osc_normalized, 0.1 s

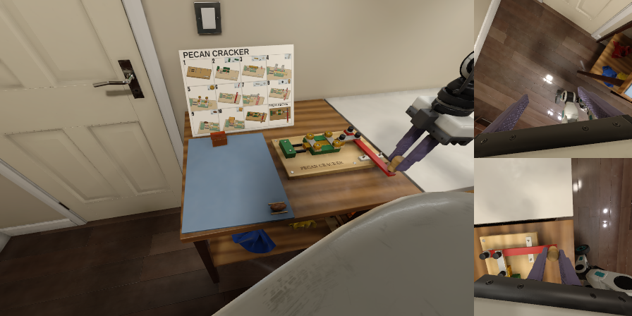R 211 -604 80, 0 0 -100, -85 53 0, 28. L 347 349 190, 0 0 -100, 33 -94 0, 128. Base. Head -29 46. Camera 140 -40 445, 61 -34 -72, -49 -87 0

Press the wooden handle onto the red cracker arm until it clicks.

[0.001, 0.000, -0.039, 0.000, 0.000, 0.000, 0.75, 0.000, 0.000, 0.000, 0.000, 0.000, 0.000, -1.00, 0.000, 0.000, 0.000, 0.000, 0.000]
